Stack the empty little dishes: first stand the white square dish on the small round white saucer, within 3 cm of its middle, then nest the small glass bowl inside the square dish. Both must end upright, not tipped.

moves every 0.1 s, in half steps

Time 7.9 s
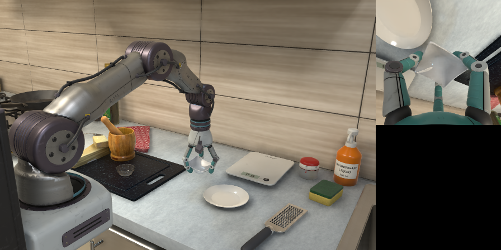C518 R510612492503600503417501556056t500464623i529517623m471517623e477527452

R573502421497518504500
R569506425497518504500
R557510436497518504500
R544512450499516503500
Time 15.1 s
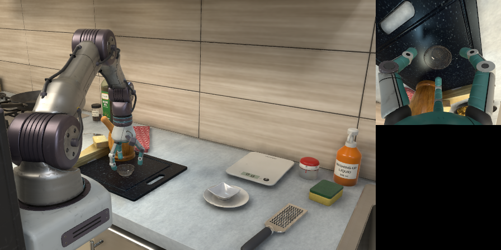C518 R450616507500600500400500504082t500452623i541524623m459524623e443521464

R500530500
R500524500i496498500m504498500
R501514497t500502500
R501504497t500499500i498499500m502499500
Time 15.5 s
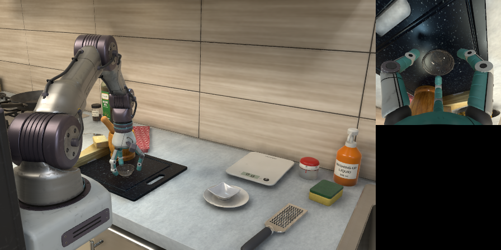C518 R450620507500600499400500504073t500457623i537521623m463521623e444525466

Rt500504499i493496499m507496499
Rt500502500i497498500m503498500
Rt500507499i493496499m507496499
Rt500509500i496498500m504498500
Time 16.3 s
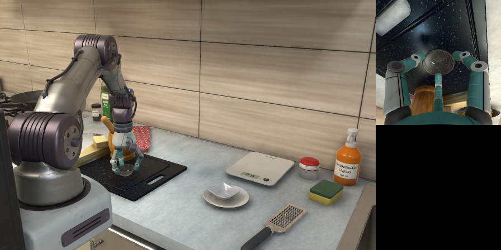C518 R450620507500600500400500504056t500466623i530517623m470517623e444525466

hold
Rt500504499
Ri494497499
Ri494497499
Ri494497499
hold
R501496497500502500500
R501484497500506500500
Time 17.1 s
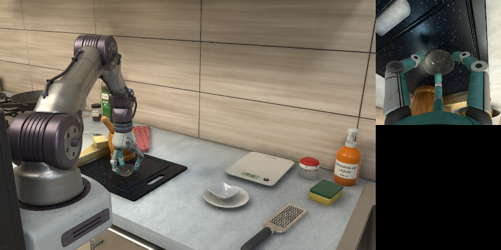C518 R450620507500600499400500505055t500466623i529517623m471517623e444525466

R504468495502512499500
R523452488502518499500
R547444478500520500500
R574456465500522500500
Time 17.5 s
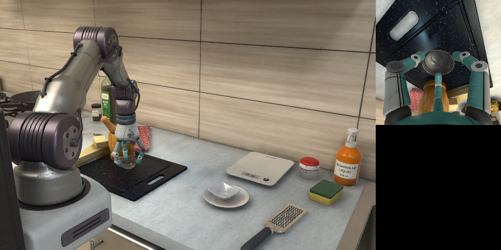C518 R454612505500600500401500516055t500466623i529517623m471517623e446519462

R595476457500524500500
R604490452500524500500
R605498451498524501500
R605498451500524500500
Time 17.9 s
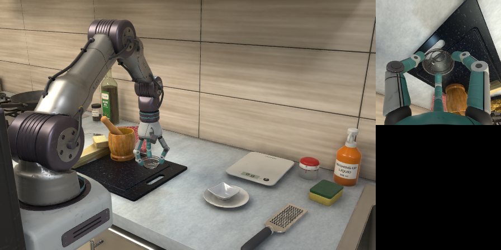C518 R474609497500600500405500532054t500466623i529517623m471517623e457516456

R605500451500524500500
R605498451500524500500
R605500451500524500500
R605500451500524500500
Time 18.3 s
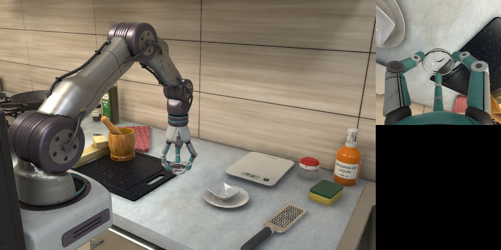C518 R496609487500600499412500548054t500466623i529517623m471517623e469517451

R605500451502524499500
R604502452502524499500
R598504455500524500500
R583508461500522500500
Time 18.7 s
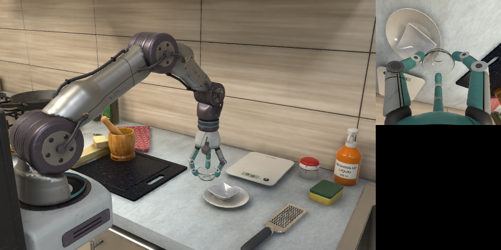C518 R514609479500600500420500560054t500466623i529517623m471517623e481523445

R566510470502520499500
R543512479502516499500
R523512488502514499500
R510508493
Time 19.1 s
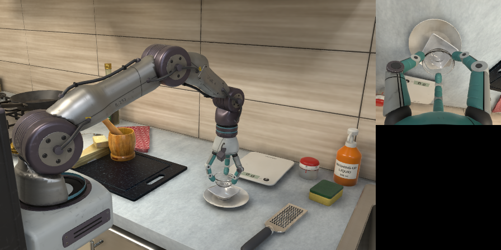C518 R527612474500600500429500571054t500466623i529517623m471517623e487528443

R503504496
R501500497500500500500
hold
hold
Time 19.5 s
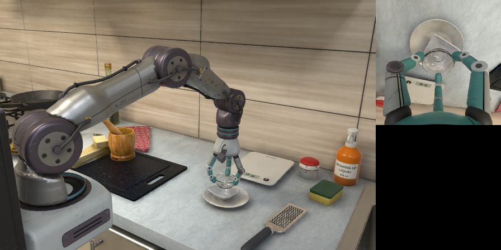C518 R527612474500600500430500572054t500466623i529517623m471517623e487529443

hold
Ri494498499m506497499
Ri494498499
R499500498i494498499
Ri494498499
Ri494498499
Ri494498499
Ri494498499
R499500498i494498499
R497508499i494498499m507497499
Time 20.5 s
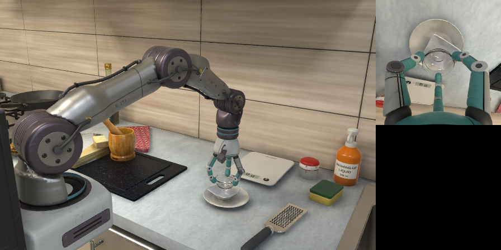C518 R527613474500600500430500572055t500466623i529517623m470517623e487529443

R497520499i494498499
R497526499i494498499
R497526499500498500500i494498499
R497520499i494498499
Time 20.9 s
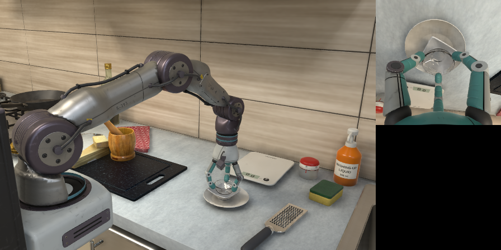C518 R527618474500600500430500571055t500466623i529517623m470517623e488532444

R499514498t500503499i495499499m505497499
Rt500501500i498500500m502499500
R499502498t500499500i501501500m499501500
Rt500497500i503502500m497502500
Rt500496500i503502500m497502500
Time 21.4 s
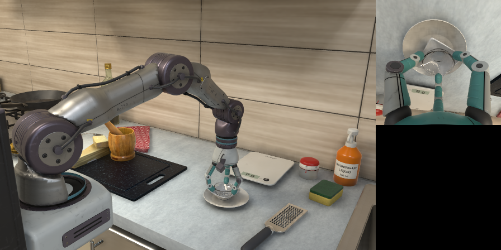C518 R526619474500600500430500571058t500465623i531518623m469518623e488533444

hold
hold
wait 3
R501488497t500488500i511506500m490506500
R501474497t500481500i516510500m484509500
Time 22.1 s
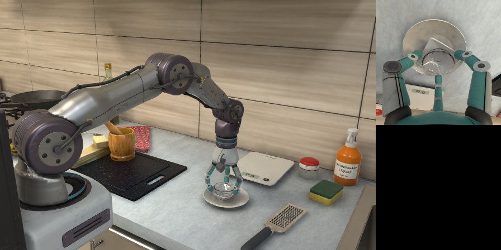C518 R527619474500600500430500571068t500459623i535520623m465520623e488533444

R498456496t500484500
R495440496
R492424493
R486416487
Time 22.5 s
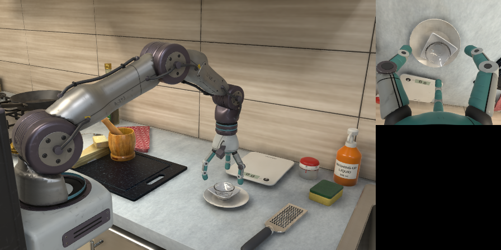C518 R526607474500600500430500571099t500443623i548528623m452528623e486525442

R482422482
R482432482
R484452486
R491470491
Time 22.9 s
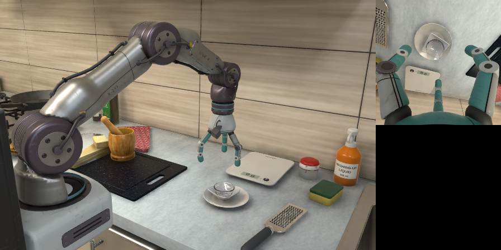C518 R522594471500600500430500571100t500443623i549528623m451528623e481515438

R495486494
R498492496
hold
hold
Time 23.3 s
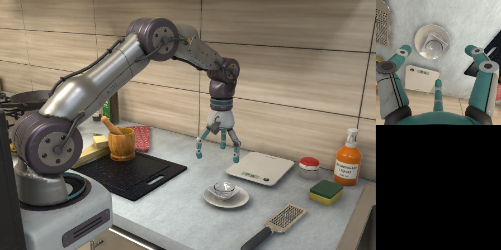C518 R522592470500600500430500571100t500443623i549528623m451528623e480514438

hold
hold
hold
hold
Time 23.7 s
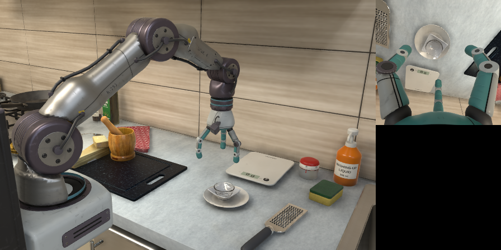C518 R522592470500600500430500571100t500443623i549528623m451528623e480514438

hold
hold
hold
hold
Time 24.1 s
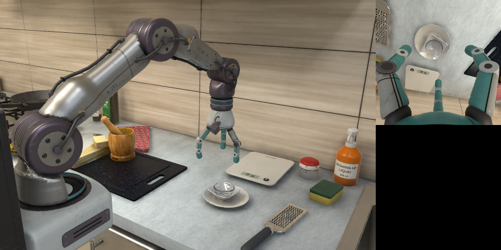C518 R522592470500600500430500571100t500443623i549528623m451528623e480514438

done
